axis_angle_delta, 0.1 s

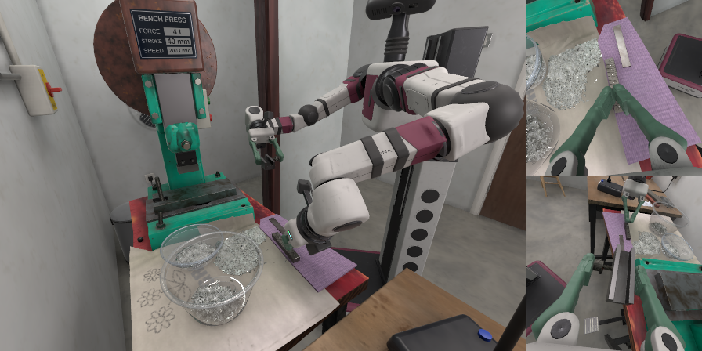R 430 201 140, -41 76 -50, 88 47 0, 60. L 331 489 45, 39 -51 -77, -79 -61 0, 0. Camera 291 914 393, 20 -89 -40, -98 -21 -4

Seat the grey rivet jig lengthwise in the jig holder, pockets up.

right position: 0.0 -0.1 0.1; rotation: 0.94 0.30 0.17 0.2; gripper: 4.7
left position: -0.2 0.0 0.0; rotation: 0.80 0.61 0.00 7.0; gripper: 2.5
